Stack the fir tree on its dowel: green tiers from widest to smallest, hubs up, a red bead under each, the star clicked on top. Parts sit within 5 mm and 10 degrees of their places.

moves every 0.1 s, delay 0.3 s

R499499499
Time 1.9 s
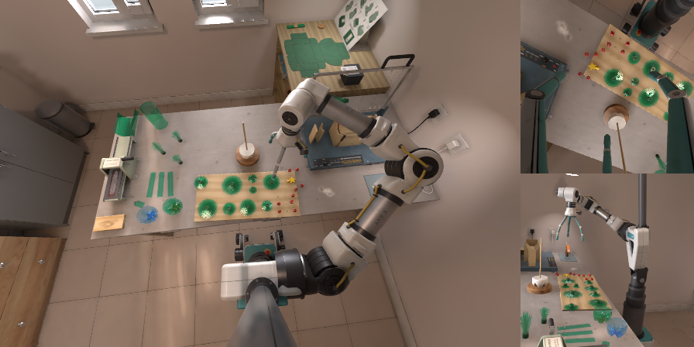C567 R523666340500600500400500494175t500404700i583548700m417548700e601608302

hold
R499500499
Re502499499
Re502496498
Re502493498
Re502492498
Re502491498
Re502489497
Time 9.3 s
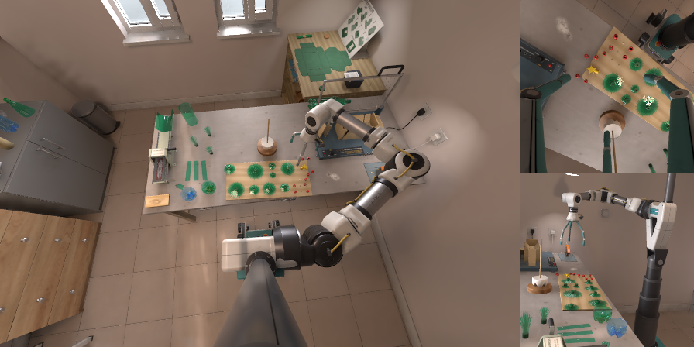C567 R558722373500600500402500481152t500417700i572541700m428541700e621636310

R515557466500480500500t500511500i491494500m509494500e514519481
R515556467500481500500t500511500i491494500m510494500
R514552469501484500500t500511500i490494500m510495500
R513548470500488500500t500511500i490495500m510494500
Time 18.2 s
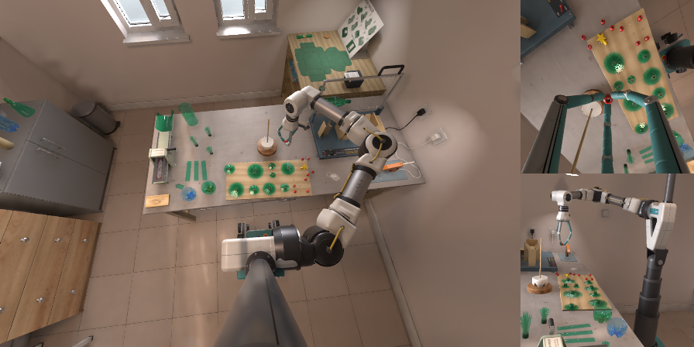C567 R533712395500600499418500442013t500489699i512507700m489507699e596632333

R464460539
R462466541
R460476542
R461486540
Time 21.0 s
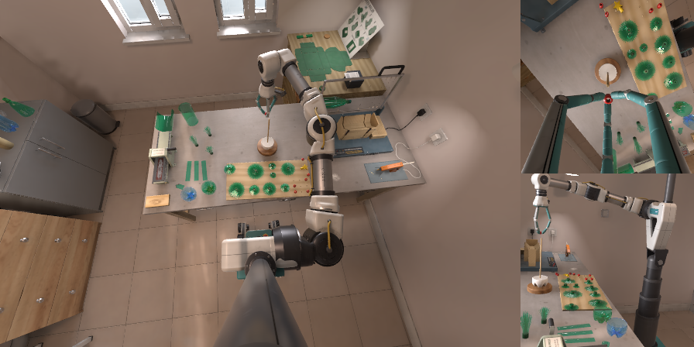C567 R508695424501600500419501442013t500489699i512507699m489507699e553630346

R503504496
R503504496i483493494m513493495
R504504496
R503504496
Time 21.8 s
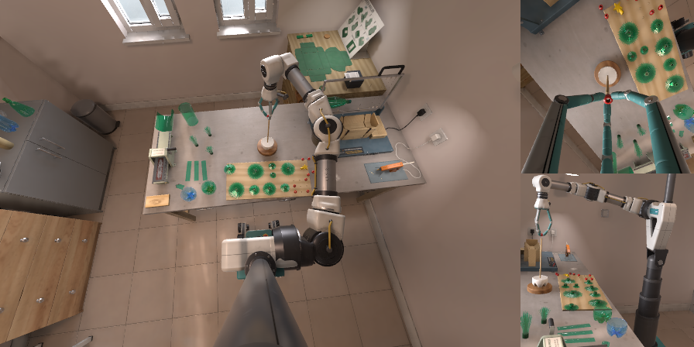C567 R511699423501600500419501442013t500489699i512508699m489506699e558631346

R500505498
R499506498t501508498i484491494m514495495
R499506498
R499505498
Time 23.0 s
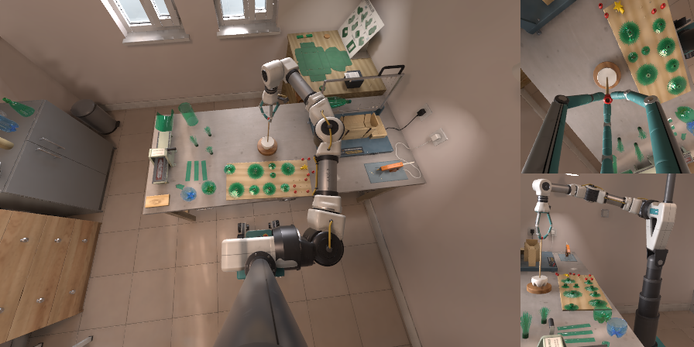C567 R512703422501600500419501442013t500488699i512507699m489507699e559633346

R502542495510500507500t501506498i488494495m510497497
R501546494511500508500
R501547494512500508500i489494496e539522491
R501547494511500508500e534521491
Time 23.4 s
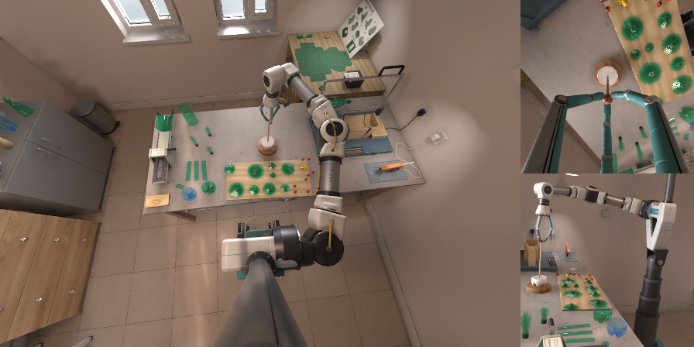C567 R512711422496600506418501442013t500488699i512507699m488507700e569637345

R500547495510500507500t500506498i490495496
R500548496507500505500m510498496
R499548497
R499549498i491495497m510498497
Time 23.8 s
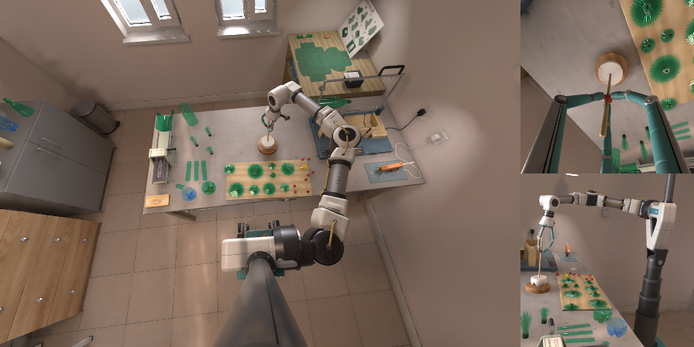C567 R512727422488597520418501442014t500488699i511507699m488506700e581644342

R498548498t500506498
R498548498
R499547498m511495496
R499542497
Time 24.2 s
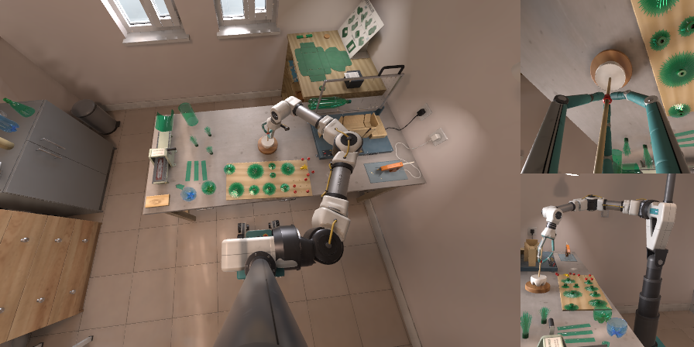C567 R512741422484596524418501443014t500487699i511507698m487507699e582650341

R499535497i494499499m511494496
R498522497
Rt500505499i496500499m508495497
R499501498t500502499i499500499m503498499
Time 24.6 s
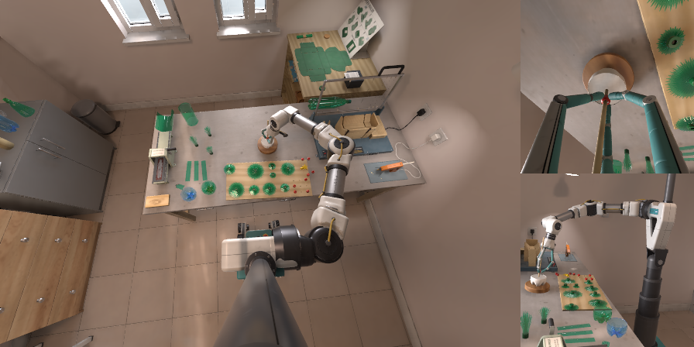C567 R512759422484596524418501442013t500486700i508504698m486508700e579660342

R499497498t500499500i500500499m499500500
Rt500499500i501501500m499501500
Rt500498500i502501500m499501500
Rt500498500i503502500m498501500
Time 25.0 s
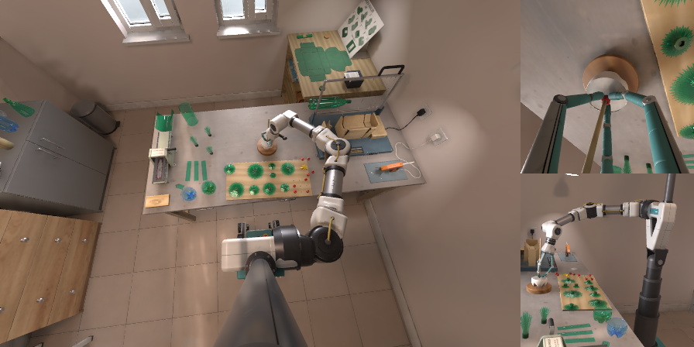C567 R511763422484596524418501442014t500486700i509504698m486508700e579662342

Rt500494500i506503501m496503500
Ri507505501
Rm498502499
Ri504503501m500500499
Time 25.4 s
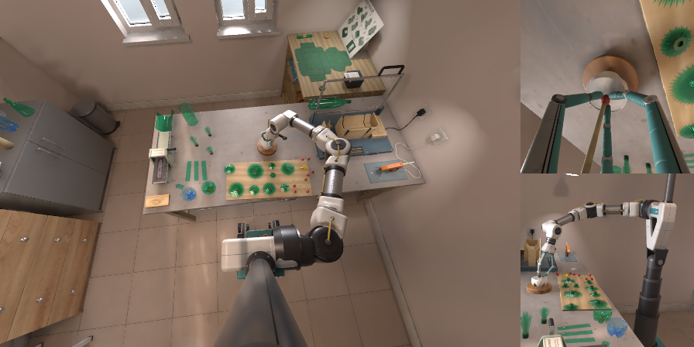C567 R511763422484596524418501442019t500483700i511505698m484509700e579662342

hold
R500498500i501501501
hold
hold
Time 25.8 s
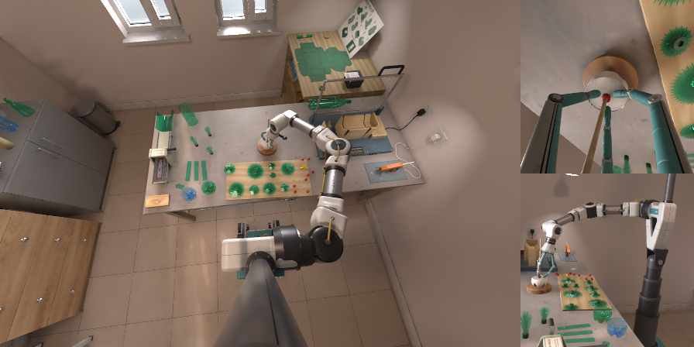C567 R512763422484596524418501442030t500478700i518510699m481511699e579662342

hold
R499490496
R499482490
R500479476
R499483459499500500500
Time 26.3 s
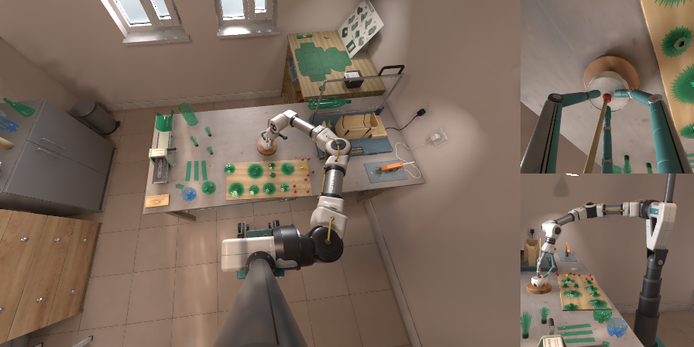C567 R512762422484596524418501442031t500478700i519511700m481511699e579661342

R493491448496500498500e517483494
R483497444493500496500
R471503445490500493500
R463507446488500492500
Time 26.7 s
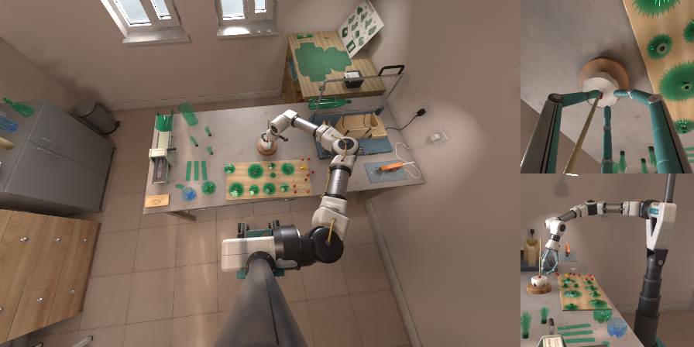C567 R511757411485596523418501443031t500478700i519511700m481511699e586655340

R460509448487500491500
R461511449486500491500
R465516451489500493500
R470521455492500495500
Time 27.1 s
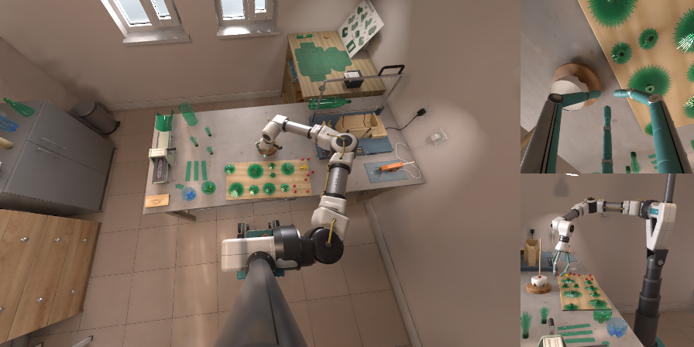C567 R501759393492599511418500442031t500478700i519511700m481511699e578653343

R478522462
R485520472
R492513484499500500500
R496507491
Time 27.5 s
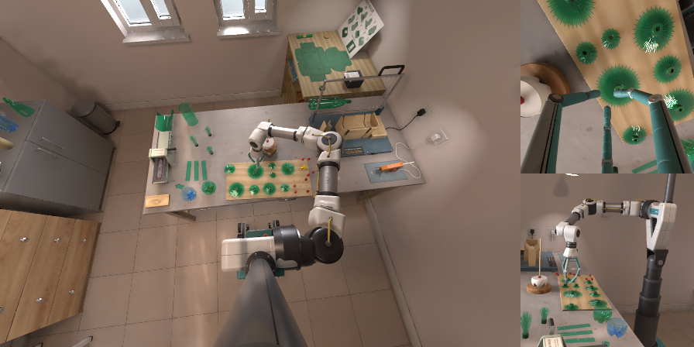C567 R492765377499600501418500442031t500478700i519511700m481511699e568656346

hold
hold
hold
hold
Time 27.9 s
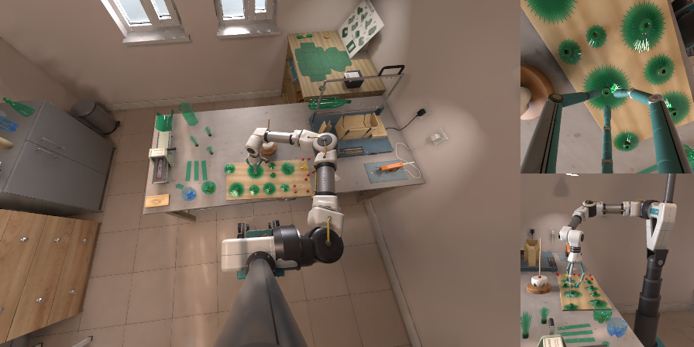C567 R490769373499600500418499442031t500478700i519511700m481511699e566658346

hold
R500505500
R500512501
R501518501
R500519501500500499500e494510500
R500519500e494509500
R499516499
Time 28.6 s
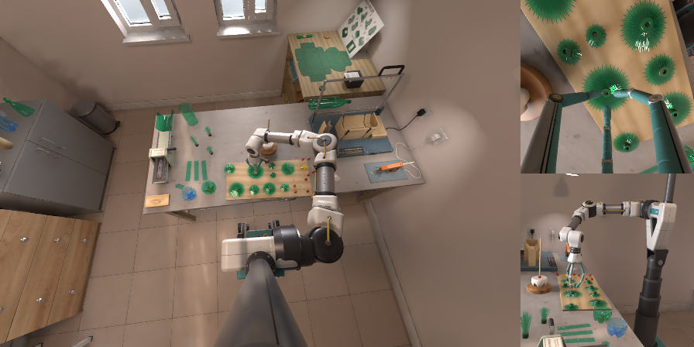C567 R490771373499600500418499442031t500478700i519511700m481511699e566660346

R500511499
hold
hold
Rt500504500i497499500m502499500
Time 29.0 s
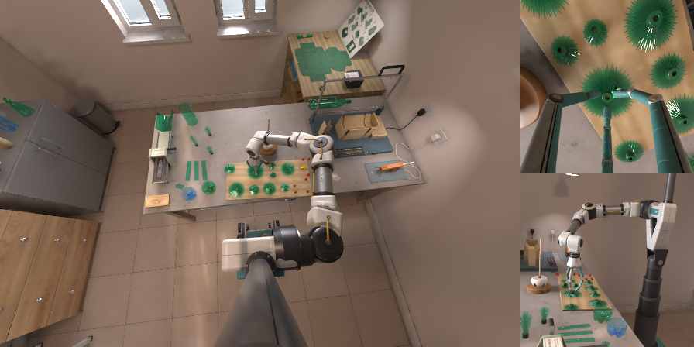C567 R490778373500600499418500442031t500478700i519511700m481511699e564663346

Rt500506500i495498500m504497500
Rt500506500i495497500
R499499499t500506500i495497500m504497500
Rt500506500i495497500m504498500
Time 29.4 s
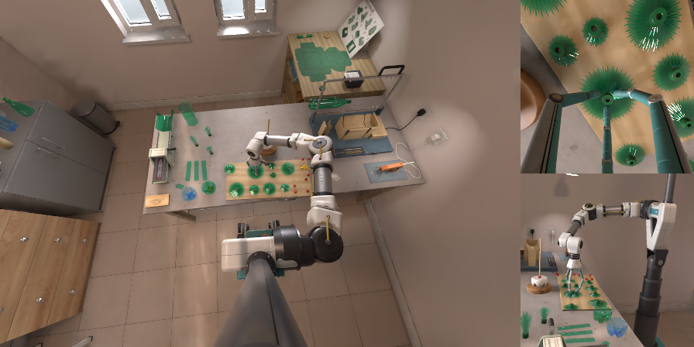C567 R490778373500600500418500442028t500480700i518510700m482511699e564663346

Rt500502500i499499500m505498500
Rt500504498i495497498m505498498
Rt500508496i490494495m510494496
Rt500513495i484491493m514492494
hold
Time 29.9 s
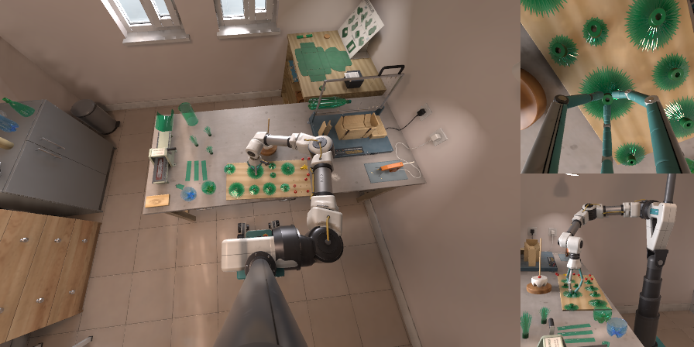C567 R490778374500600500418500442019t500485700i515508700m486508700e564663347

Rt500511496i486492495
Rm513492495
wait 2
R499489499
R499476499
R500459502
R502446505
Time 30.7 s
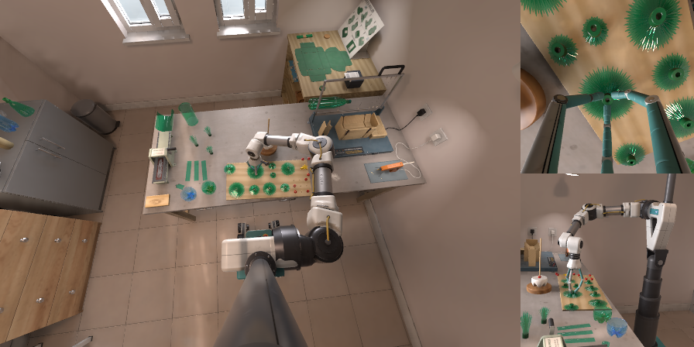C567 R490778373500600500418500442017t500487699i513508699m486508699e564663346

R504439510
R505435514
R507435516t500510497i486493495m513491495
R507434518
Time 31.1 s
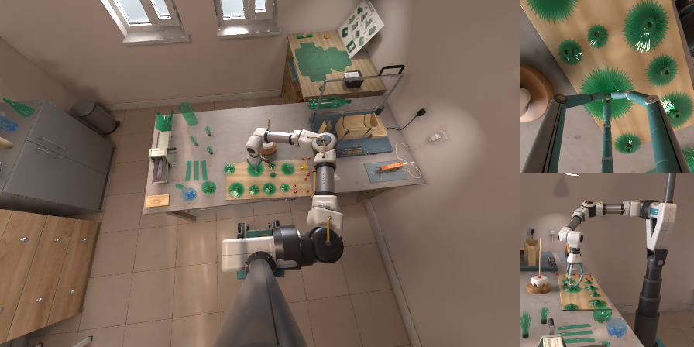C567 R491765375500600500418500442017t500487699i513508699m486508699e568654346

R508435518
R507435519e508468495
R507435518
R507435518
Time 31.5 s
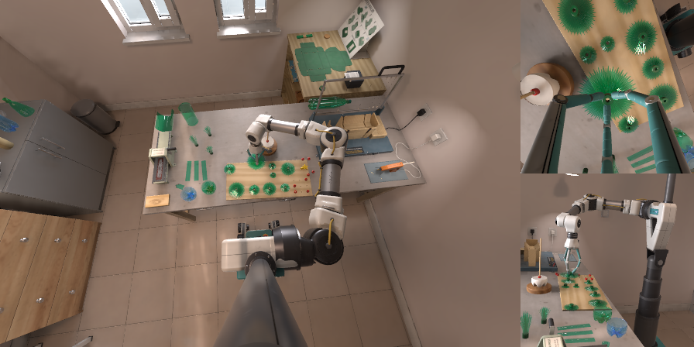C567 R493743380500600500418500442017t500487699i513508699m486508699e571644345

R507435518
R508435518
R508436521
R510439524m515492494
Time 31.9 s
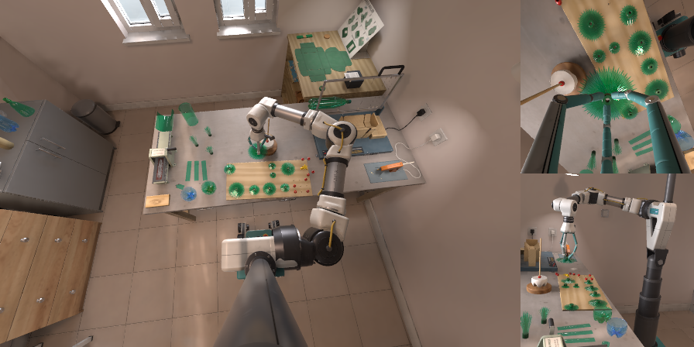C567 R496722387500600500418500442017t500487699i513508699m486508699e573634344

R513449534
R518461543
R522477552
R524489557
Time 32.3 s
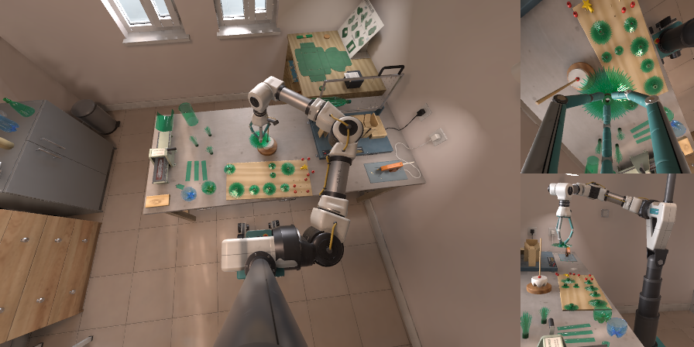C567 R499701395500600500418500442017t500487699i513508699m486508699e571626343

R522499554
R519505546
R513513531
R507518517
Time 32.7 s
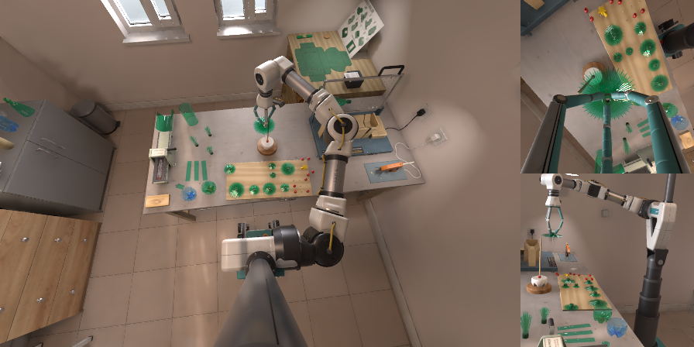C567 R507694412500600499418499442017t500487699i513508699m486508699e562627345

R503515506
hold
hold
R499500498501500500500
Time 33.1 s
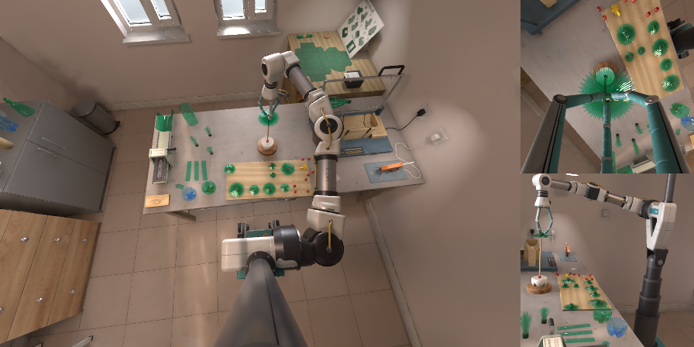C567 R511698422500600499418499442017t500487699i513508699m486508699e557631346

hold
hold
hold
R499499498
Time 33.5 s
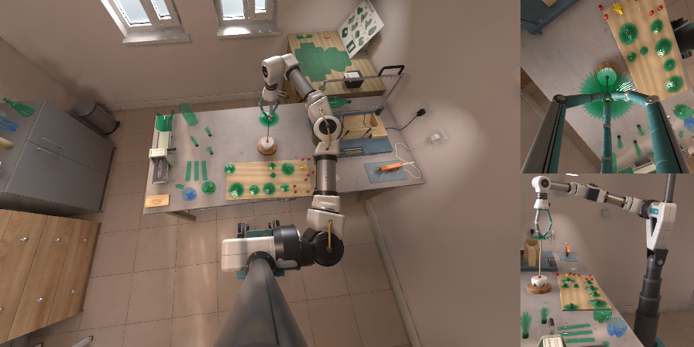C567 R512700423500600500418500442017t500487699i513508699m486508699e558632346

R499501497
R499503497
R499504498
R499505498
R499505498
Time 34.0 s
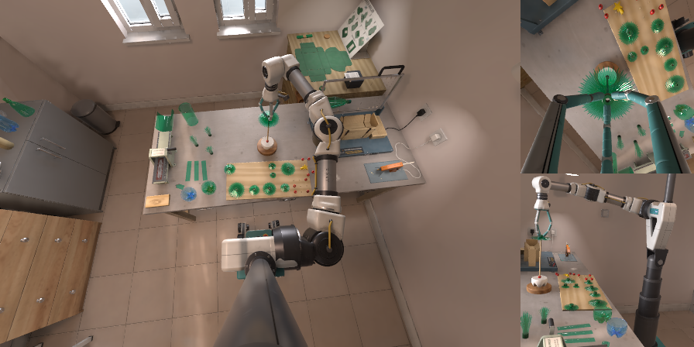C567 R512700423500600500418500442017t500487699i513508699m486508699e558632346

R499505498
R499504498
R499503498
R498502498
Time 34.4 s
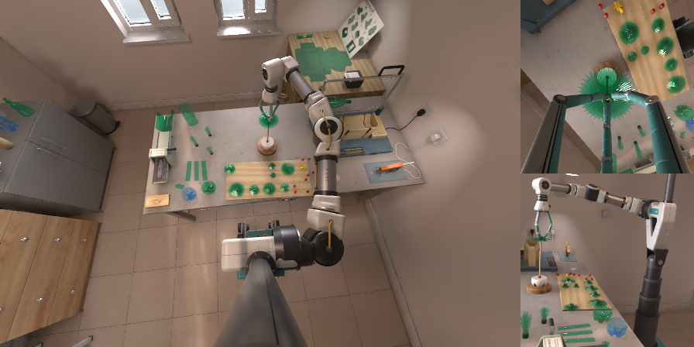C567 R512703423500600500418500442017t500487699i513508699m486508699e559633346

hold
hold
R499509498501499501500t500509498i487493496m515493495
R499521497502499501500t500507498i489494496m513494495
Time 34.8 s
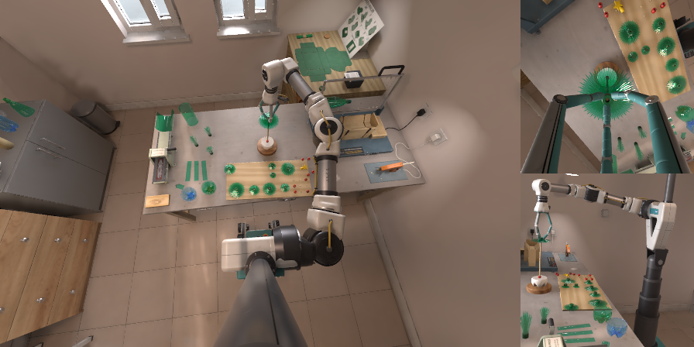C567 R512704423500600500418500442017t500487699i513508699m486508699e559634346

R500534497503500502500i490495497m512495496
R499541497504500502500t500507498i491496497m511495496
R500545497504500503500t500506498i492497497m510496496
R499545497504500503500i492497498
R500542497505500503500i493497498m509496497
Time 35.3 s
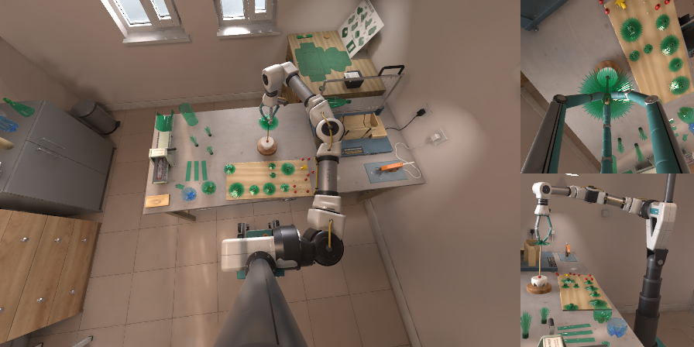C567 R512711423499600502419500442017t500486699i513508699m486508699e563638346

R500536496506500504500
R501523495510500506500e531507493
R502510494512500508500t500505499
R502501494512500508500
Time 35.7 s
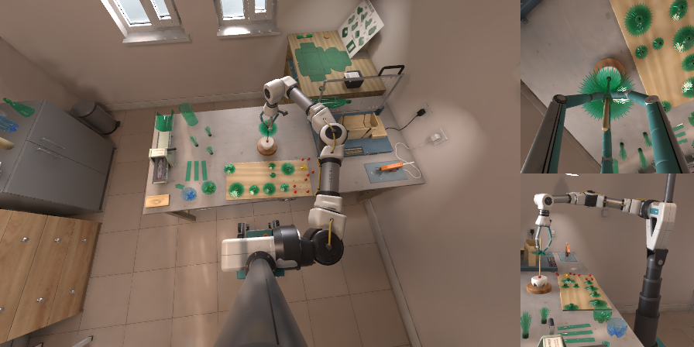C567 R512727423495600507419501442018t500486699i513508699m486508699e569644346

R502500495510500507500m509496497
R500499497506500505500i494497499
hold
R499499498501500501500
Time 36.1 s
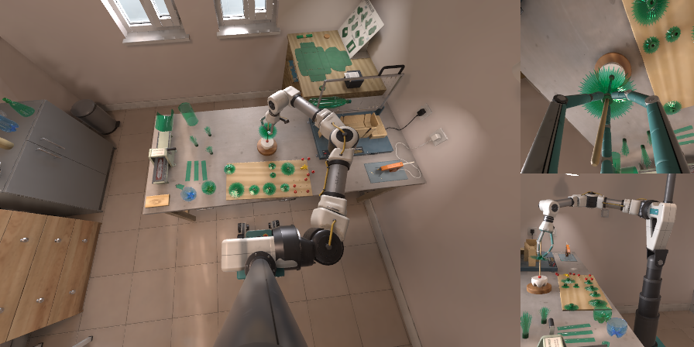C567 R512730423487597520418501442018t500486700i512508699m485508699e581643342

Ri496497498m509496497
R499500499t500506498i495497498
Rt500505498i496498499m508497497
R499504499i497498500m507497498
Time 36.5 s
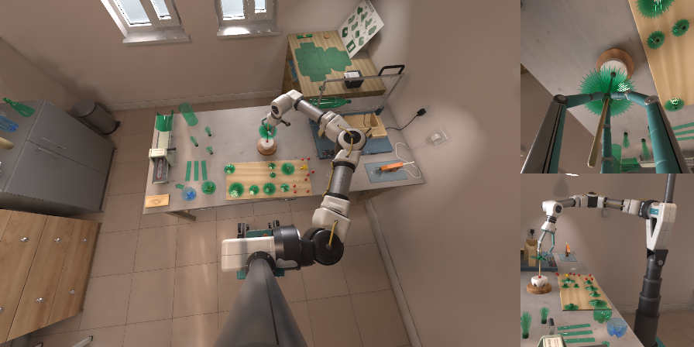C567 R512730422484596524418501442018t500486700i512508699m485508699e583644341

R499512499
R499522499499500499500
R499533499i497498499m508496497
R499538499t500505499i496497499
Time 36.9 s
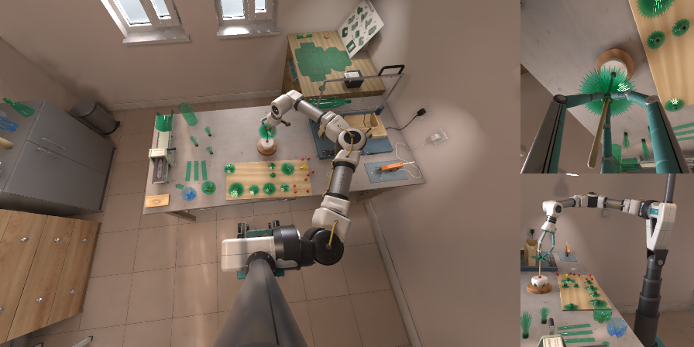C567 R512730422484596524418501442018t500486699i512508699m485508699e583644341

R499540499t500506499m509495497
R499539499
R499539499
R499537499t500504498i497498499m506497498
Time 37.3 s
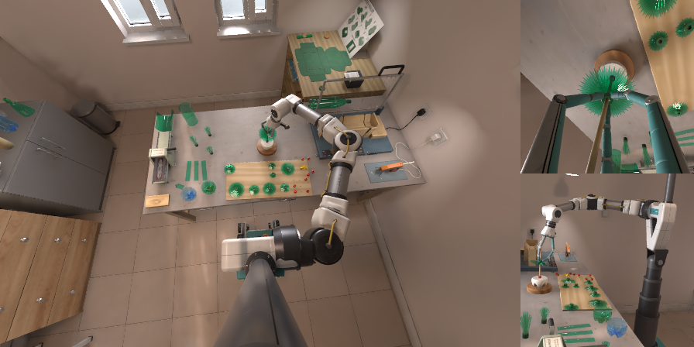C567 R512741422485596523419501442018t500486700i512508699m485508699e581650342

R499533498
R499525498m507496498
hold
R500505499t500502500i499499500m504498499
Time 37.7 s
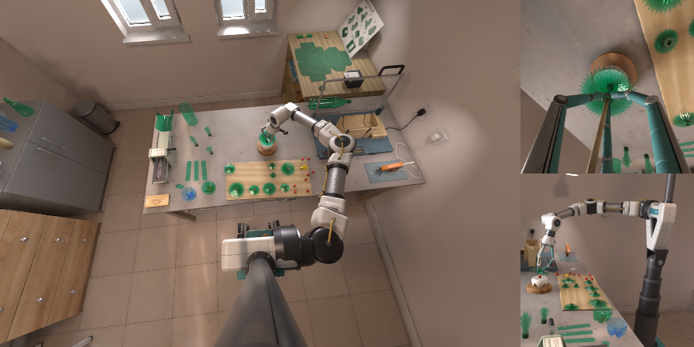C567 R512754422485596523418501442018t500486700i513508699m485508699e579657343

R500499499t500500501i500500501m501500500
Rt500499500i501501500m499501500
Rt500498500i502501500m499501500
R499498499t500498499m498501499
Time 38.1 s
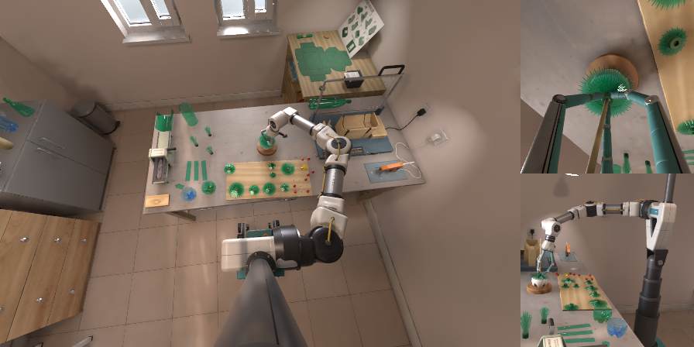C567 R512759422485596523419501442019t500485700i513508699m485508699e579659343

Rt500497500i503501500m498501500
Rt500495500i504502500m497502500
Rm499501500
R499497499
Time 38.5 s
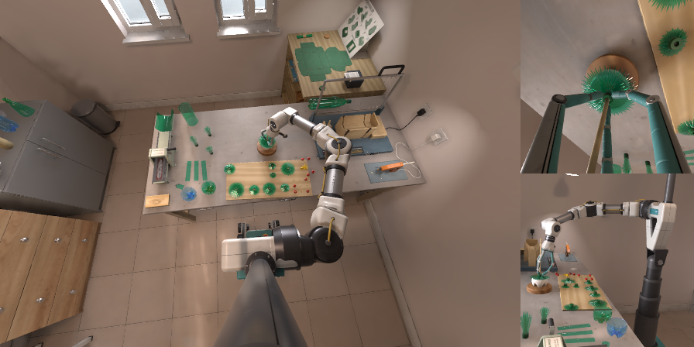C567 R512759422485596523418501442023t500483700i515509699m483510699e579659343

R499489497
R499481492
R501479478
R506484464
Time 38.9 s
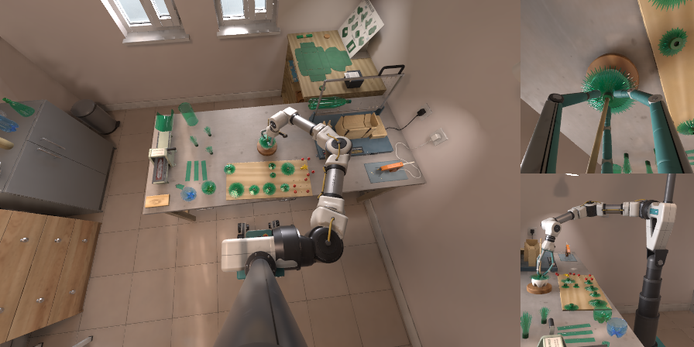C567 R512759422485596523418501442030t500479700i518511699m482511699e579658342

R521493459498500499500
R536499464496500498500e537491482
R550506475494500496500
R557509484494500496500
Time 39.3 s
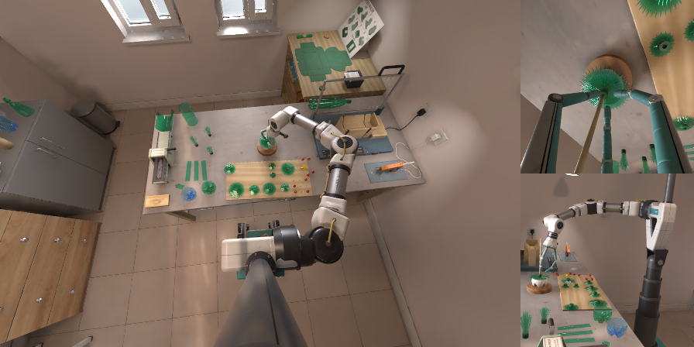C567 R513753415485596523418501442030t500479700i518511699m482511699e587653339

R559511490494500496500
R561512491493500496500
R561511491493500495500
R561511492493500495500
